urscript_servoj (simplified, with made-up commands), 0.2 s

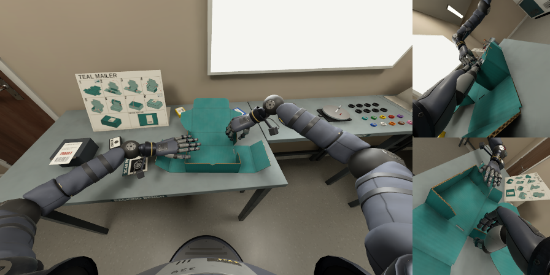R joints 65 42 -68 85 98 -66 -61, 571 -145 918, 15 1 -99, -4 100 0, 23, tips 15 28 124, 21 65 126, 4 66 125, -12 66 121, -27 68 109. L joints 35 52 -56 99 120 -34 -86, 505 108 872, 32 -46 -83, -6 86 -50, 29, tips 55 -103 75, 27 -144 97, 4 -150 106, -18 -144 98, -40 -122 85. Torso joints 701. Base. Head 0 48. Camera 127 -1 1411, 67 0 -74, 0 -100 0
right: servoj([1.1397, 0.7253, -1.1813, 1.4775, 1.7121, -1.1485, -1.0704])
right: rq_move(195)
right: set_thumb([0.015, 0.028, 0.124])
right: set_index([0.021, 0.065, 0.126])
right: set_middle([0.004, 0.066, 0.125])
right: set_ring([-0.012, 0.066, 0.121])
right: set_little([-0.027, 0.068, 0.109])
left: servoj([0.6158, 0.9004, -0.9695, 1.7320, 2.0900, -0.6017, -1.4934])
left: rq_move(179)
left: set_thumb([0.055, -0.103, 0.075])
left: set_index([0.027, -0.144, 0.097])
left: set_middle([0.004, -0.150, 0.106])
left: set_ring([-0.018, -0.144, 0.098])
left: set_little([-0.040, -0.122, 0.085])
set_torso([0.701])
set_base([0.000, 0.000, 0.0000])
set_head([-0.0017, 0.8361])

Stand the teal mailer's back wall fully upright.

right: servoj([1.1429, 0.7177, -1.1812, 1.4655, 1.7135, -1.1526, -1.0741])
right: rq_move(219)
right: set_thumb([0.015, 0.032, 0.124])
right: set_index([0.021, 0.059, 0.125])
right: set_middle([0.004, 0.061, 0.125])
right: set_ring([-0.012, 0.062, 0.121])
right: set_little([-0.027, 0.063, 0.109])
left: servoj([0.6078, 0.8951, -0.9751, 1.7230, 2.0726, -0.5932, -1.5169])
left: rq_move(163)
left: set_thumb([0.061, -0.097, 0.079])
left: set_middle([0.004, -0.153, 0.102])
left: set_little([-0.040, -0.123, 0.085])
set_base([0.000, 0.000, 0.0002])
